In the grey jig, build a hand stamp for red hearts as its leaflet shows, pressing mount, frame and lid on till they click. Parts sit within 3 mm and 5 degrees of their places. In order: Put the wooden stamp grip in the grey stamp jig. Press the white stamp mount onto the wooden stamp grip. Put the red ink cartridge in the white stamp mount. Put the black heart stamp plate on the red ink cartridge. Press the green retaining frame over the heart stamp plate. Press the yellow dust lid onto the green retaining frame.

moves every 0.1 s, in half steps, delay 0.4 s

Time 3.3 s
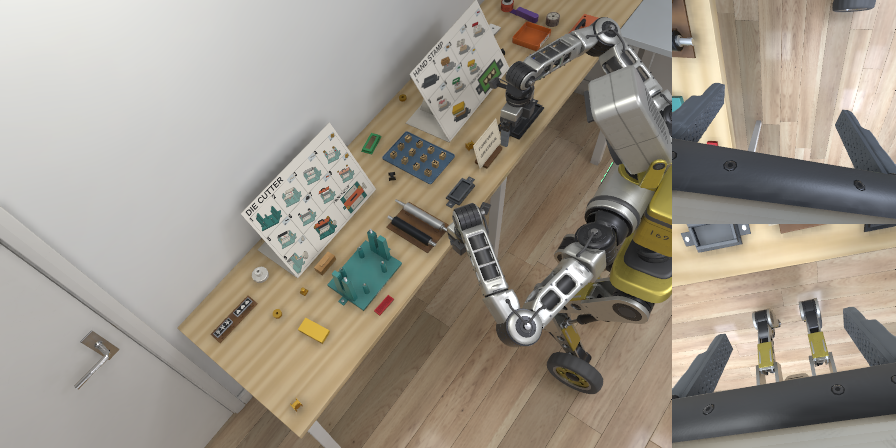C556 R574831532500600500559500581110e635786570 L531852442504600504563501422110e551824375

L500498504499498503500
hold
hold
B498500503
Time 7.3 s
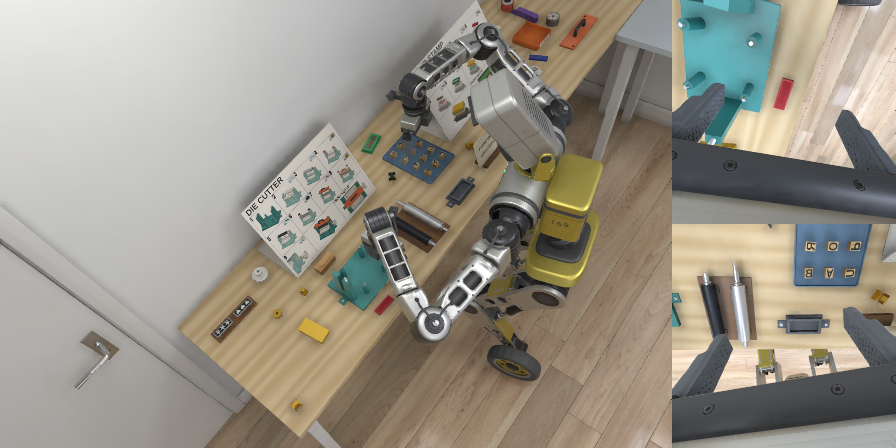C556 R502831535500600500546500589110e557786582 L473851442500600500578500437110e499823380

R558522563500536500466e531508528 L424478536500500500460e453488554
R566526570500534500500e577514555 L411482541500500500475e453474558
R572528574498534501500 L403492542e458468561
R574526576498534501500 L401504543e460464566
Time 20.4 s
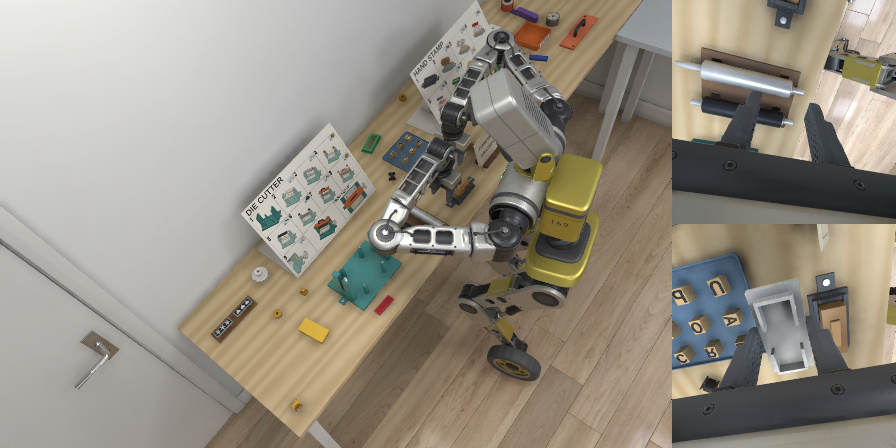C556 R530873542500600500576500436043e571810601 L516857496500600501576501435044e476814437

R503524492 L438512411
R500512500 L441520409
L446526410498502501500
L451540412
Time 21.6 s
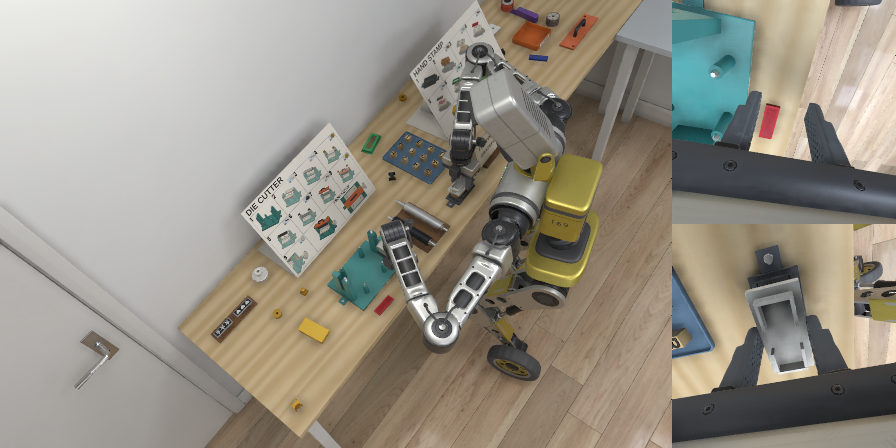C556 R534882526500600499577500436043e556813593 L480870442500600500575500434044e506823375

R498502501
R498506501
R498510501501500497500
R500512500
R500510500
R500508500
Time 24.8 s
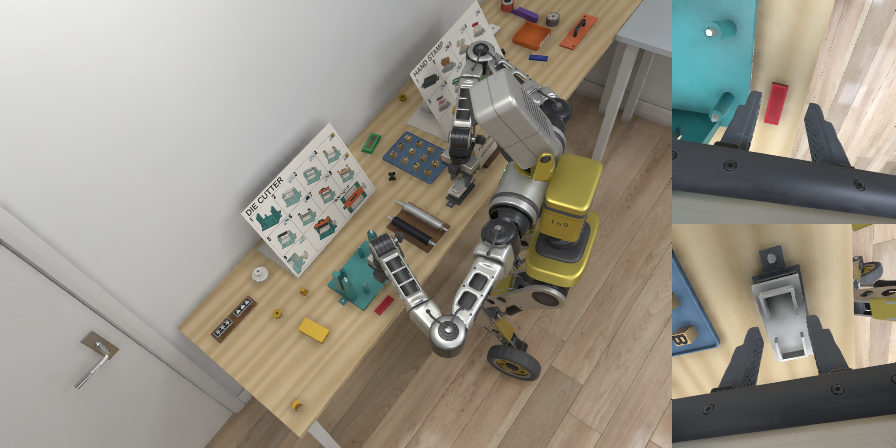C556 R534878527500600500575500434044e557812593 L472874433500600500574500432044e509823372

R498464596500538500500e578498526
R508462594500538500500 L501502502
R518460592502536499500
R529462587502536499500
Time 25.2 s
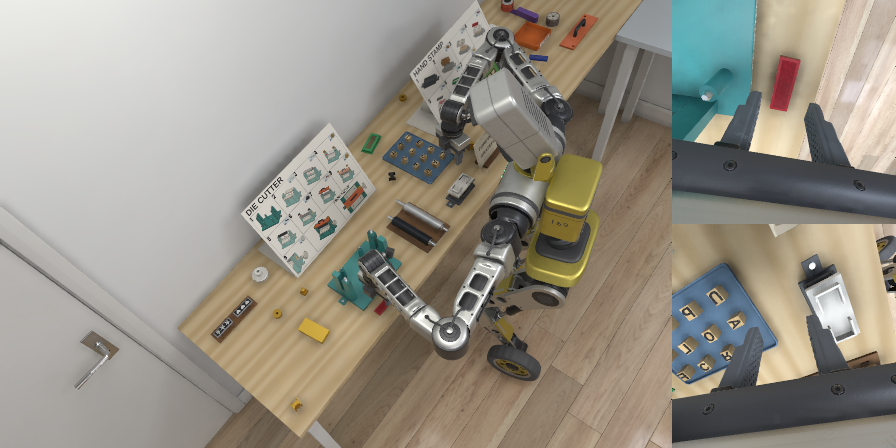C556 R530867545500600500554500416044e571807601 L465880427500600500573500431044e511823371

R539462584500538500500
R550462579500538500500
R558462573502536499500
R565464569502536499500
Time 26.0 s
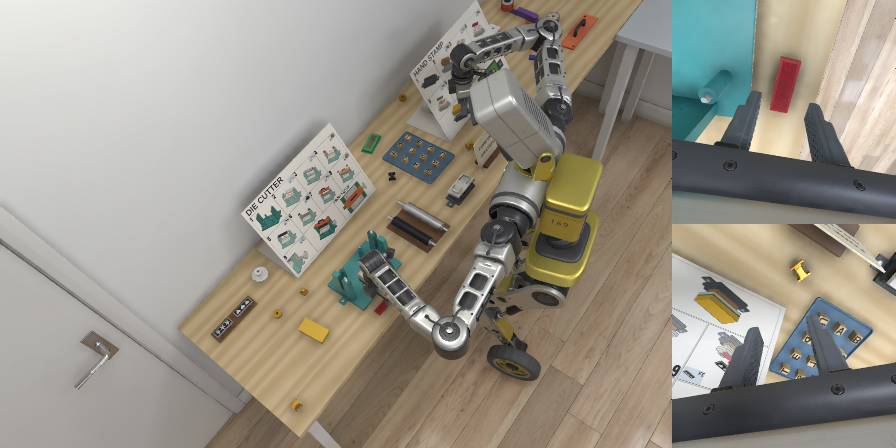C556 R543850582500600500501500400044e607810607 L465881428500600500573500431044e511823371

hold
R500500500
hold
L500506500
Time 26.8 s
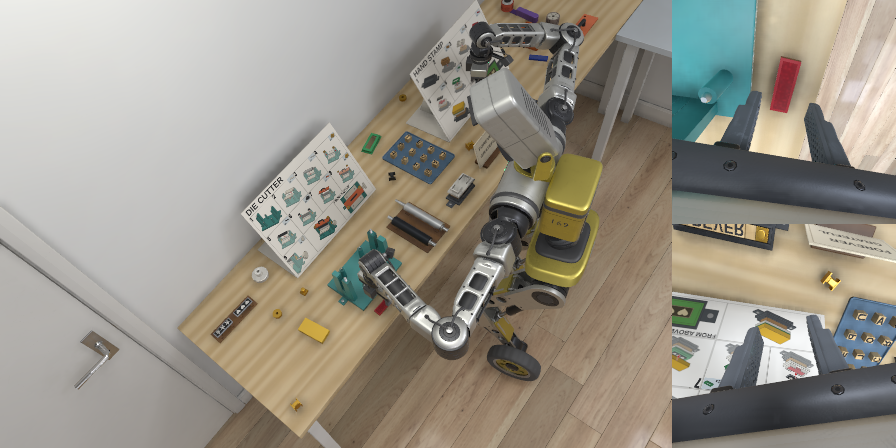C556 R557844592500600500473500404044e623816605 L465881428500600500573500431044e511823371

L500518500
L500510500
L500504500
L500502500
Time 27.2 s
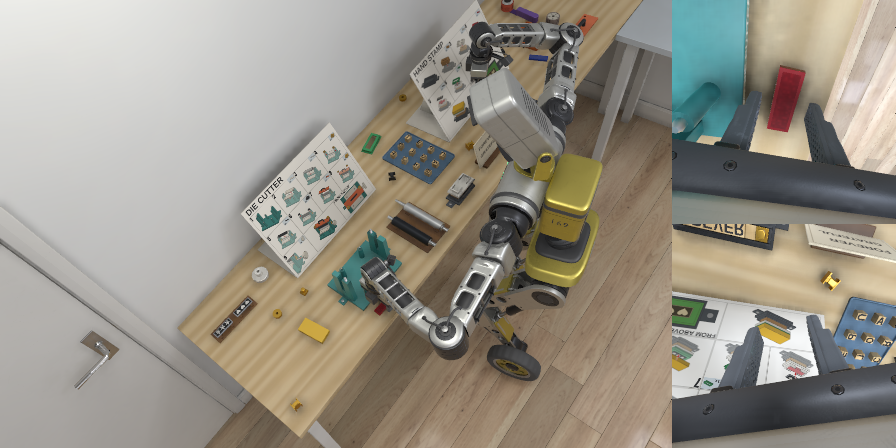C556 R557844592500600500473500404044e623816605 L465892427500600500573500431044e510824372

L500500500499500498474
L500500500
hold
hold
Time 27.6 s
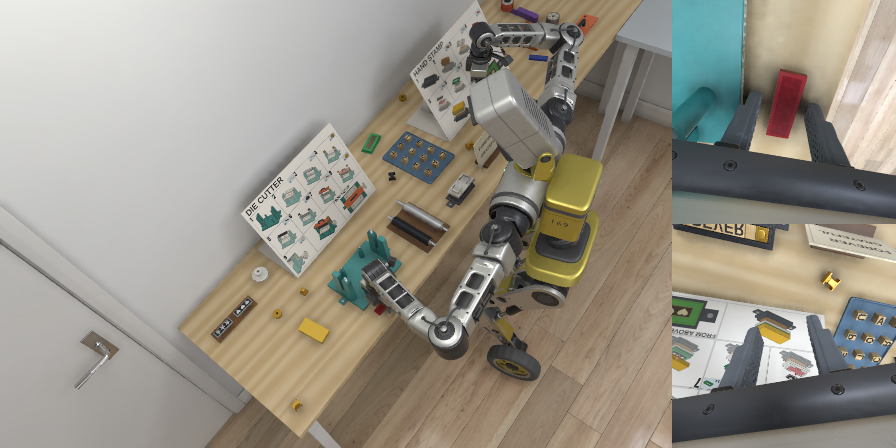C556 R557844592500600500473500404044e623816605 L465894427500600500573500431044e510824372

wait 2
L500484500
L503464501
L511436511
L517412521501498502500
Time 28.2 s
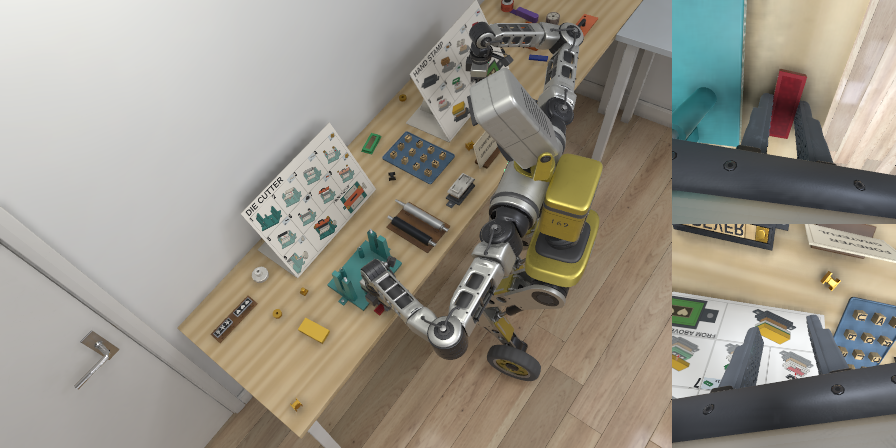C556 R557844592500600500473500404044e623816605 L465894427501600500573499431023e509825372

L525404529
L530406535
L534414547499498498500
L538422556
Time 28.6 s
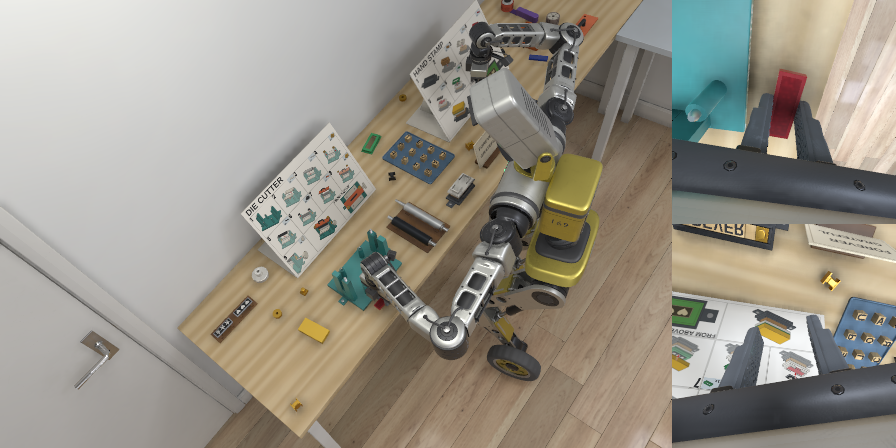C556 R557844592500600500473500404044e623816605 L467883429500600500573500432023e510824372

L546444570
Re500502500 L552466580e442494549
L556480585e441490561
L557486587500498500500
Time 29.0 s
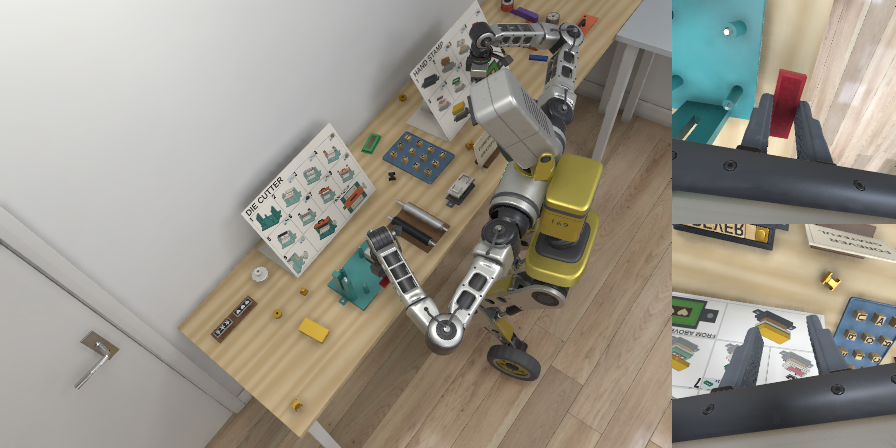C556 R557844592500600500473500404044e623816605 L474863438500600500574500433023e507823374

L560490588
L560490588502498499500
L560494588e451476591
L560498588e459466595
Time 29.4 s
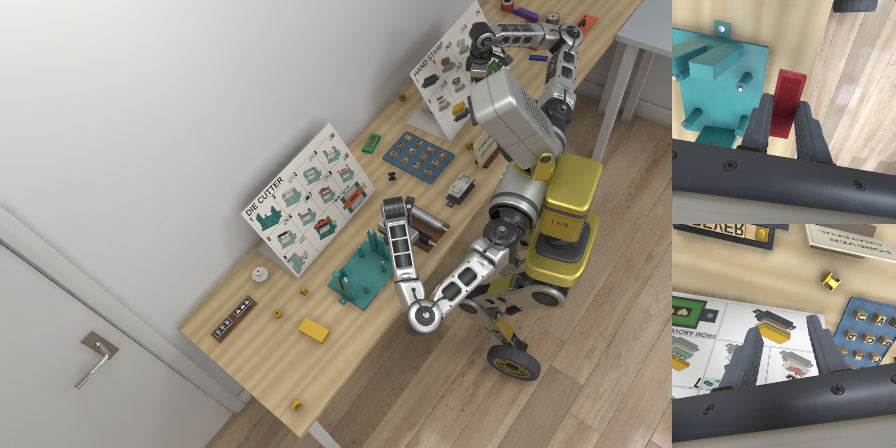C556 R557844592500600500473500404044e623816605 L485856455500600499574500433023e495822385

L559502586e467470604
L559504586502498499500
L559508586
L560510588
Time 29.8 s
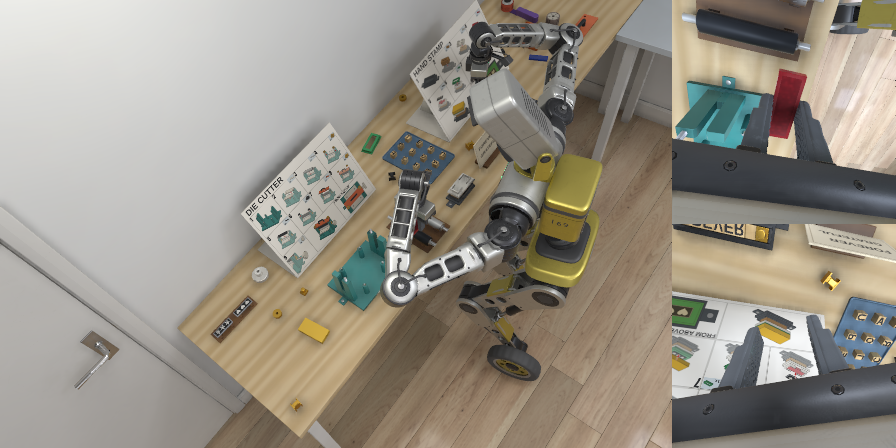C556 R557844592500600500473500404044e623816605 L498854474500600500575500434023e482819404

L560512588500498500500
L559514586
L559522582
L556536579503498501500
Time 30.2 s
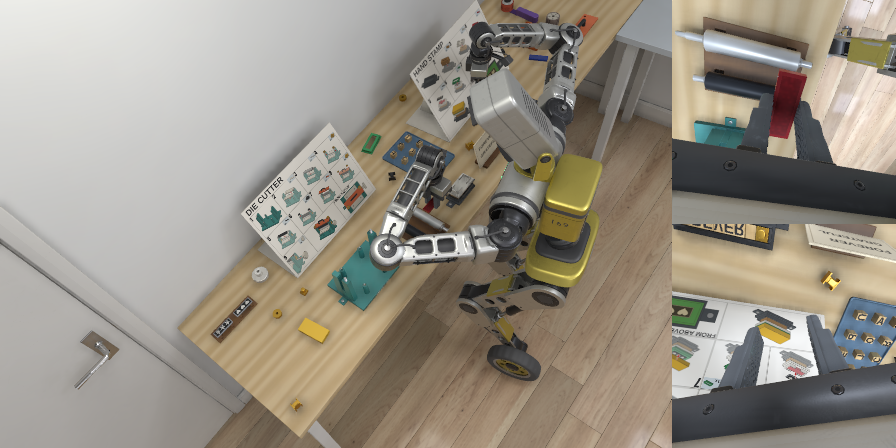C556 R557844592500600500473500404044e623816605 L511856493500600500575500434023e476814428

L551554572
L544566564
L534568551
L524560538502500499500
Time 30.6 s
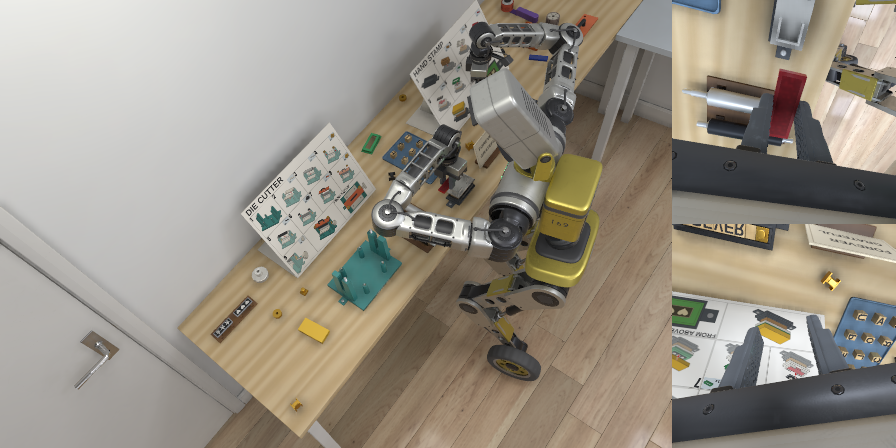C556 R557844592500600500473500404044e623816605 L524860512500600499576500435023e478813454

L512544519
L502528506
hold
L500504500
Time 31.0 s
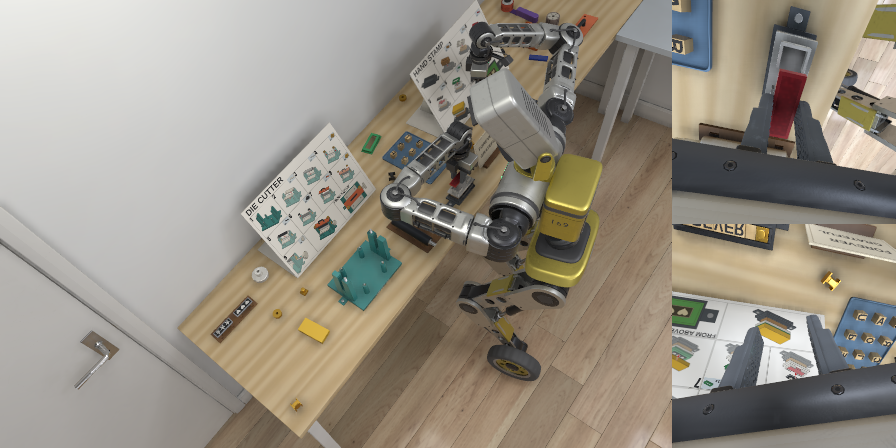C556 R557844592500600500473500404044e623816605 L533873524499600499577500436023e484818470

hold
hold
L501500497
L503502497
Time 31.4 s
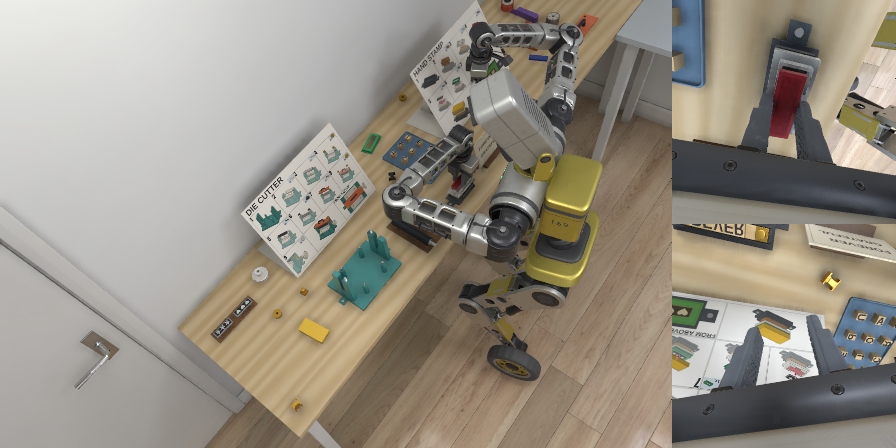C556 R557844592500600500473500404044e623816605 L534879526500600500577500436023e485822473

L502510499
L502518499
L500518500
L500512500
L500506500
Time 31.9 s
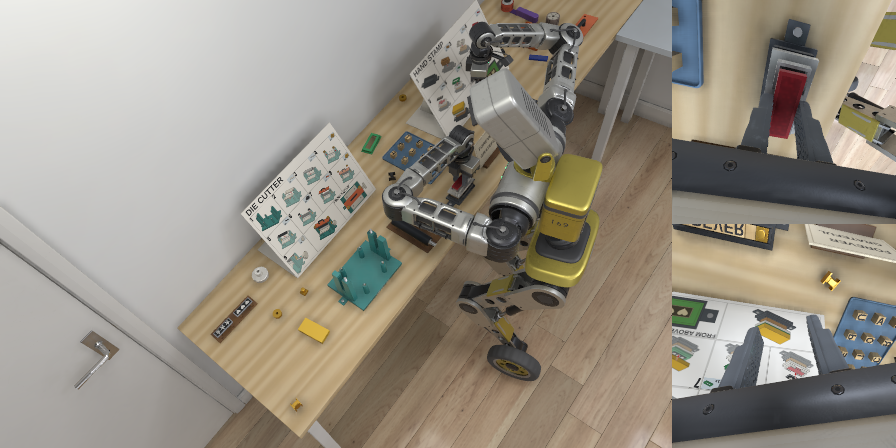C556 R557844592500600500473500404044e623816605 L534879526500600500577500436023e485822473

hold
hold
L500500500
L500498500500500500510
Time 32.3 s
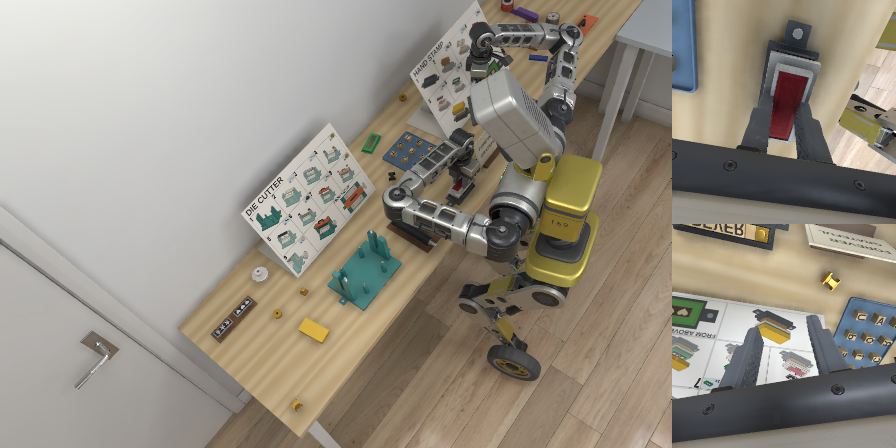C556 R557844592500600500473500404044e623816605 L534882526500600500577500436023e485824473

L500498500500500500509
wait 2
L500498500
L500484500
L500470500500500500533
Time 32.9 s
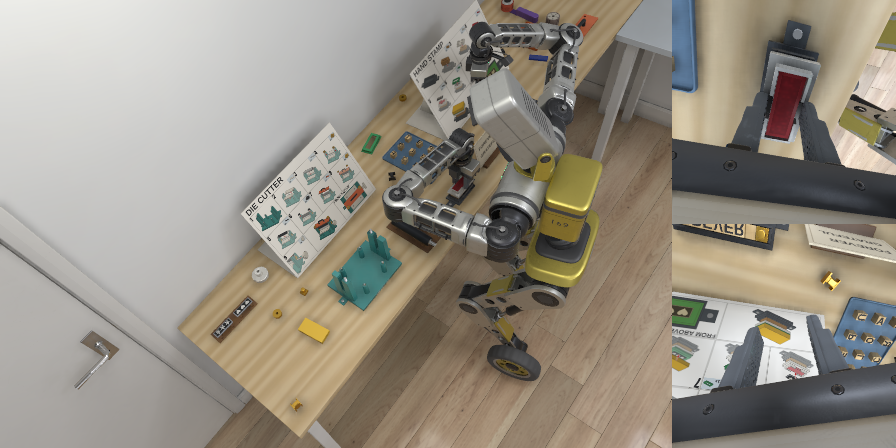C556 R557844592500600500473500404044e623816605 L534882526500600500577500436032e485824473

L500466500500492500500
L500468500499484498500
L498470501500480500500
L498472501500482500500
L500484500500488500500
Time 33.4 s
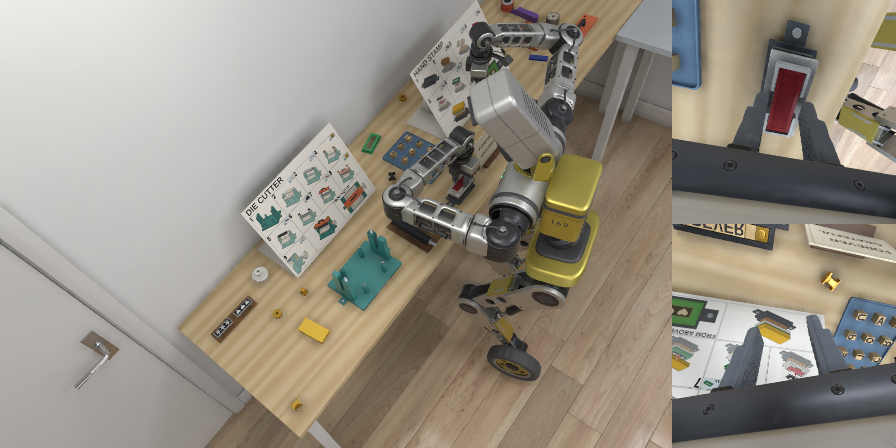C556 R557844592500600500473500404044e623816605 L534879526500600500577500436032e485822473

hold
hold
B499500501
B493500508
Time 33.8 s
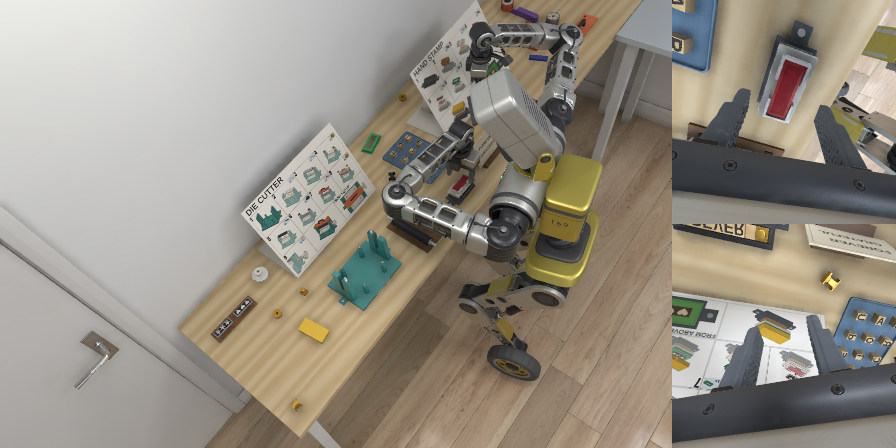C556 R557844592500600500473500404044e623816605 L534872526500600500584500446065e485819472

R500500500 B483500521
B472499536
R499498498 L503498497 B461498549
L501498497 B452497560
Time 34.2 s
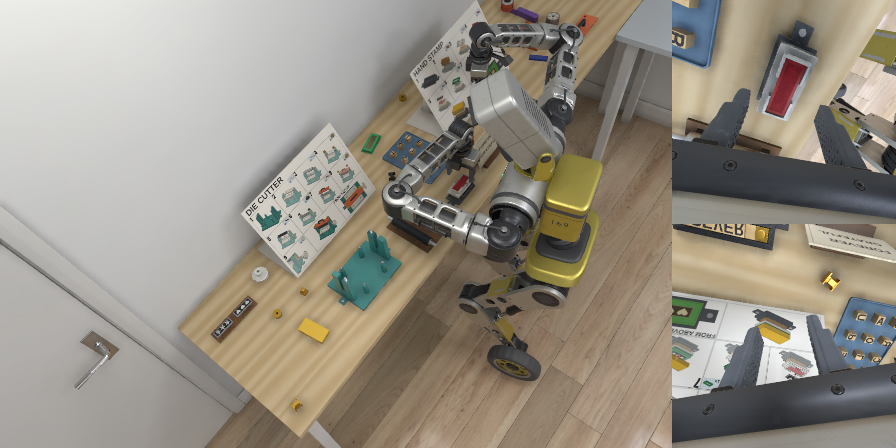C556 R557844592500600500473500404044e623816605 L534872525500600500586500448065e485818472

B447497567
B444497571
B444496571
B447496568
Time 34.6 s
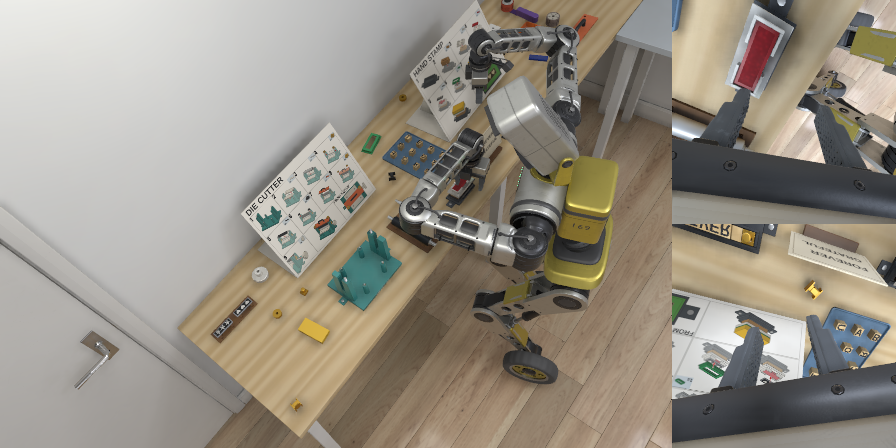C556 R556844583500600500485500401044e620816603 L542872513500600500591500459065e497818458

B452497562
B459498553
B469499540
B480499526
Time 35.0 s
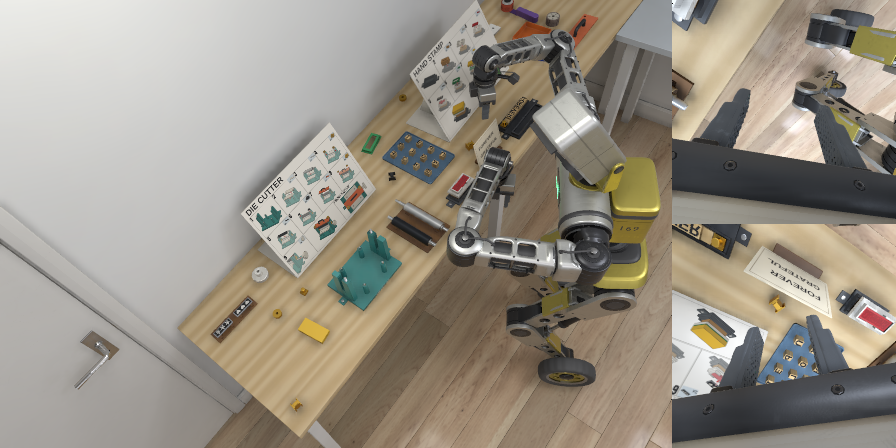C556 R557844567500600500504500400044e615816599 L556871496500600500597500477065e525818430

R498502501 B492500512
R501502502 L499502503 B503500507
B512500512
B520500522
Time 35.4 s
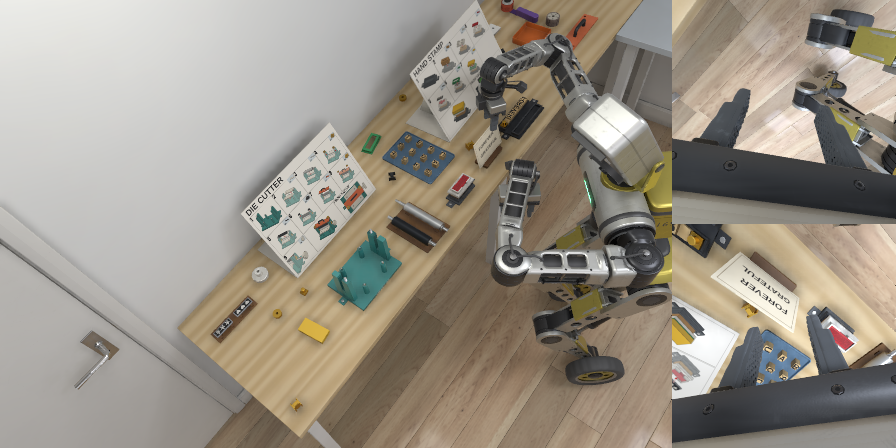C556 R560844553500600500521500402044e612816595 L572871483500600500600500494065e551818414

R497500499 L497500499 B528501533
B536502543
B543502551
R497500497 L499500498 B549502558
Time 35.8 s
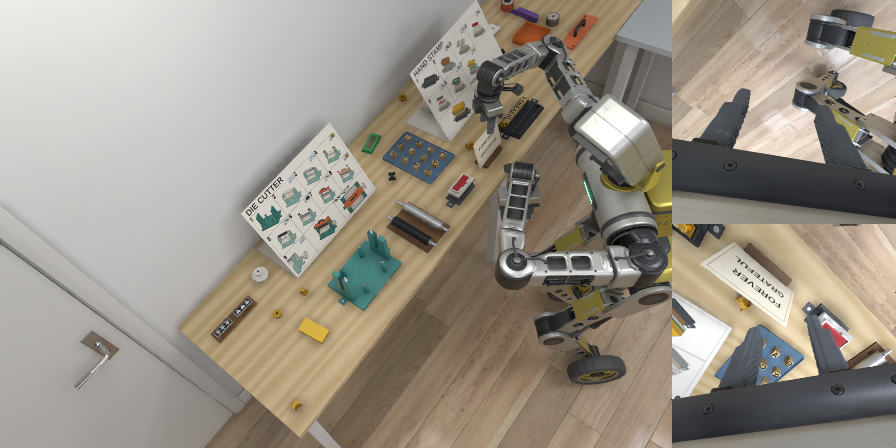C556 R555844550500600500525500403044e608816594 L569871481500600500600500498065e553818411

B554503565
B558504571
B562505575
B565505578
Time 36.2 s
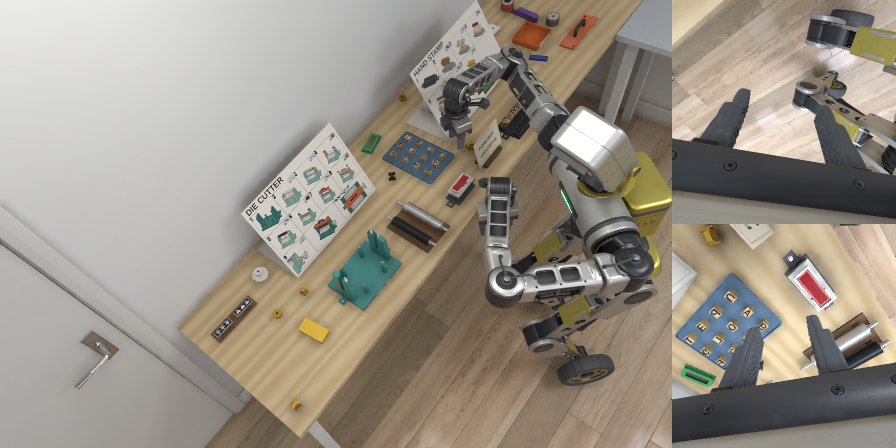C556 R528844537500600500538500407044e578816588 L551871470500600500599500511065e546818400

B566505579
B566505579
R500500500 B566505578
B564504576
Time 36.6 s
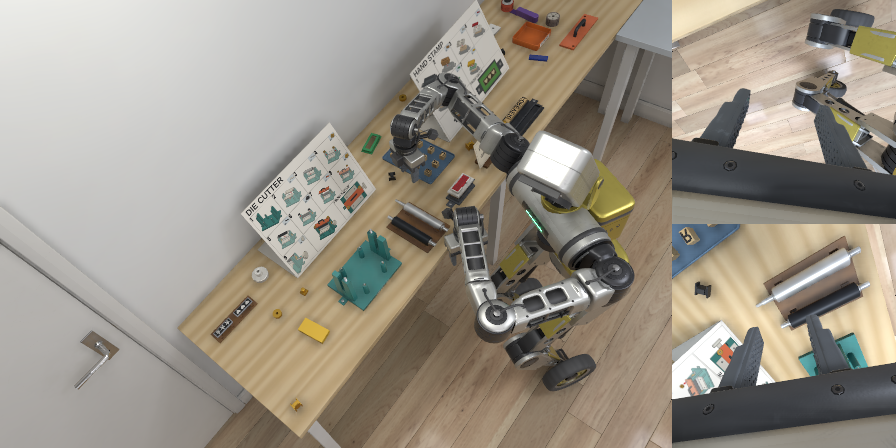C556 R489844507500600500557500418044e528816569 L526871447500600500595500533065e537818378

B560504573
B556504568
B551503562
B546502554
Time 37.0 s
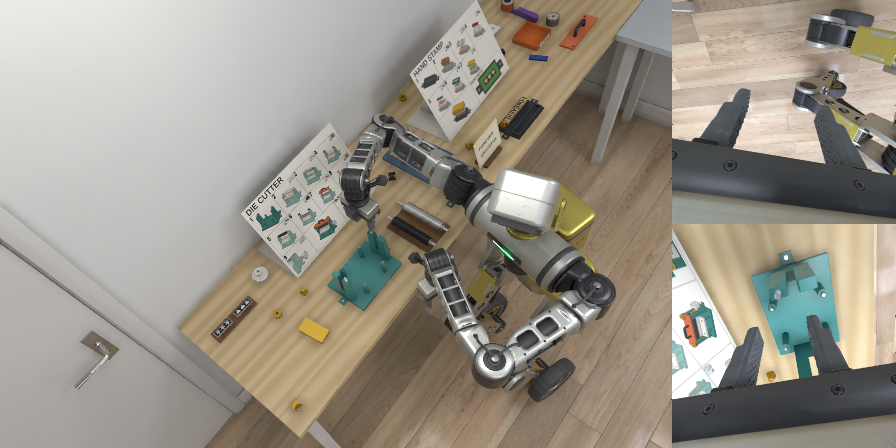C556 R455844465500600500575500434044e478816535 L505871416500600500584500554065e532818352

B539502546
B531501538
B523501529
R502500504 B515500518
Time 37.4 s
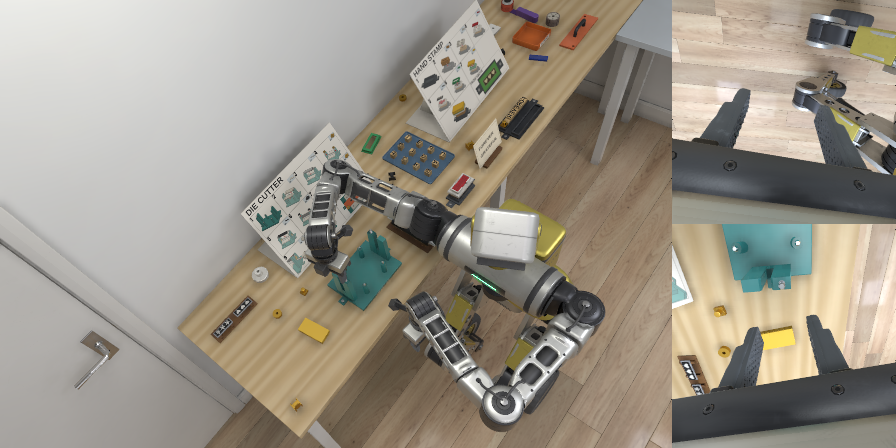C556 R435844425500600500587500450044e442816496 L494871387500600500571500570065e533818329

R502500504 B507500508
L499500503
hold
hold
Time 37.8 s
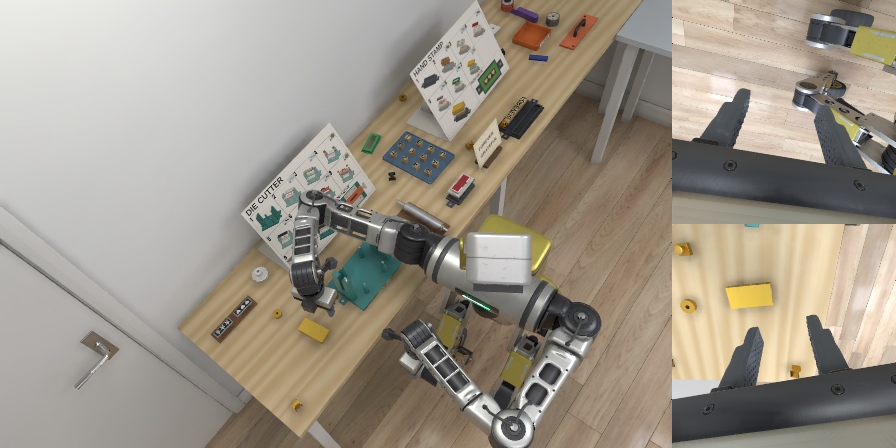C556 R428844403500600500591500460044e426816471 L491871371500600500564500577065e536818316

hold
R485506506500528500500
R470512512500554500500
R457518517500564500500
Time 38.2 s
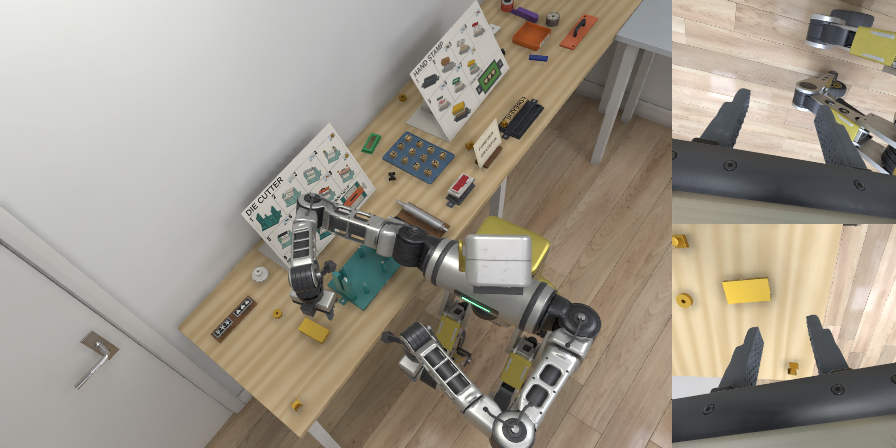C556 R428844402500600500592500460044e424816469 L491871370500600500563500578065e537818315

R450520520500566500500
R446520522500566500500
R446520522500566500500
R448520521501564502500
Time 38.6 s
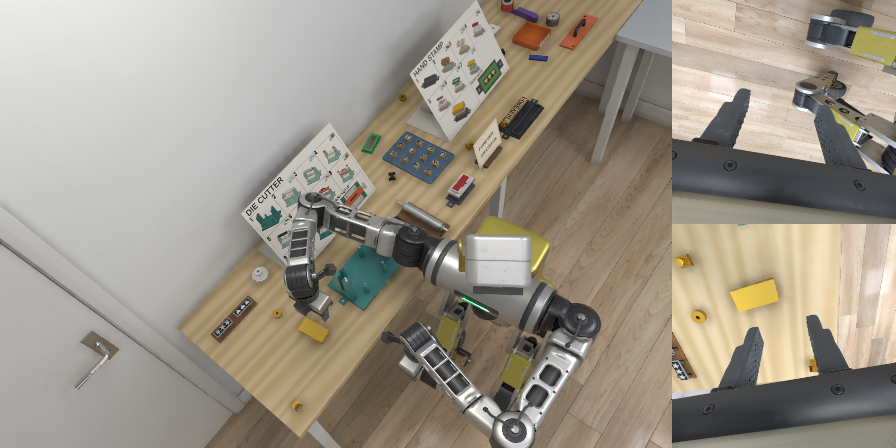C556 R423846404500600500579500438044e425817470 L491871370500600500563500578065e537818315

R448520521501564502500
R446522522500564500500
R446522522500566500500
R448520521500566500500
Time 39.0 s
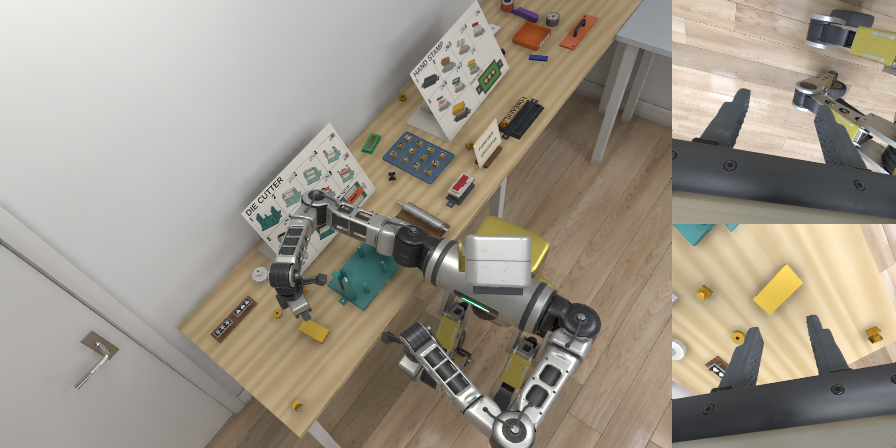C556 R412850408501600500539499408044e427820474 L491871370500600500563500578065e537818314

R448520521501564502500
R446520522501564502500
R448520521500564500500
R448520521500564500500
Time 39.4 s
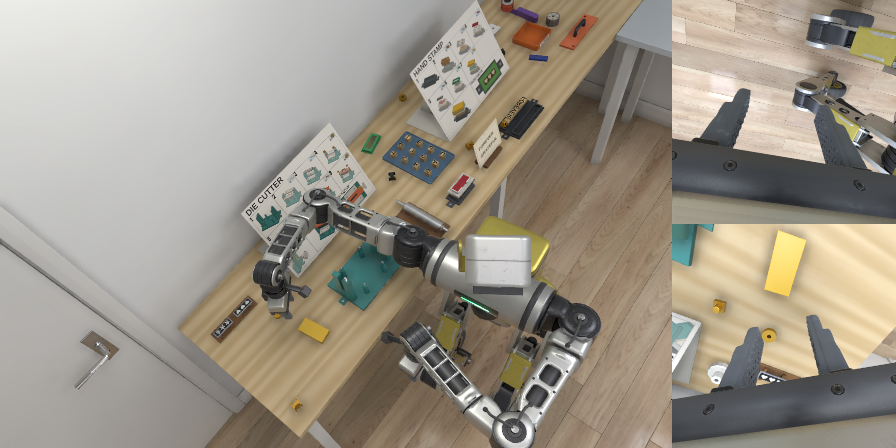C556 R400855413501600500490500400044e428821476 L491871370500600500563500578065e537818314

R448520521500564500500
R448520521501564502500
R446520522501564502500
R446522522500566500500
